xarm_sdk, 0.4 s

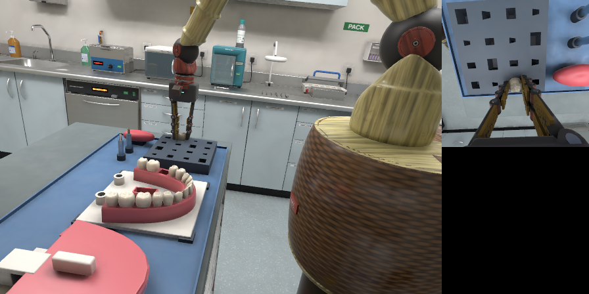R 517 -362 62, 0 1 -100, 99 -12 0, 27. Base. Camera 415 565 404, -4 -92 -38, -100 0 10
arm.set_servo_cartesian([517.4, -362.3, 62.1, 179.9, -0.4, 83.0])
arm.set_gripper_position(177)
base.move(0.0, 0.0, 0.0)

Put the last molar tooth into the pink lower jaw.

arm.set_servo_cartesian([517.2, -354.1, 120.6, 179.9, -0.1, 90.5])
arm.set_gripper_position(3)
